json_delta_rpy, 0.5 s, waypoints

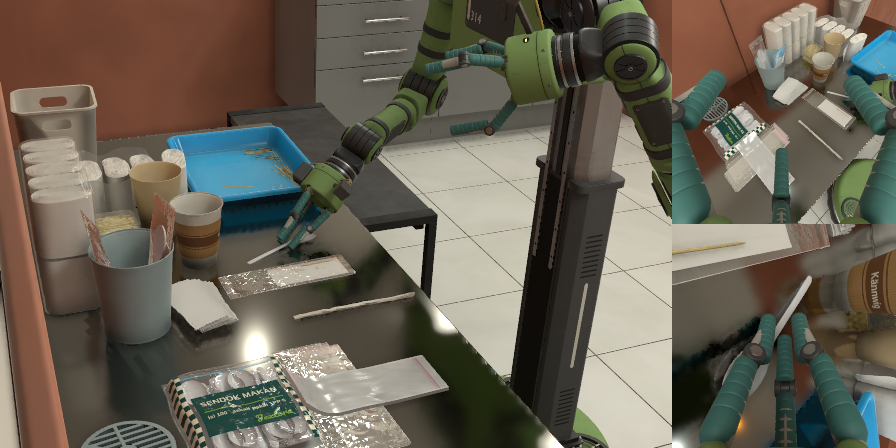R 470 -47 19, 75 31 -59, 54 23 81, 18. L 397 342 419, 72 -61 -32, -49 -78 37, 102. Camera 924 1292 772, -34 -82 -46, -93 37 3

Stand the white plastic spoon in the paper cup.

{"right": {"position": {"x": -1.3, "y": -0.3, "z": 8.0}, "grip": 0.10}, "left": {"position": {"x": 0.5, "y": 0.2, "z": -0.4}}}
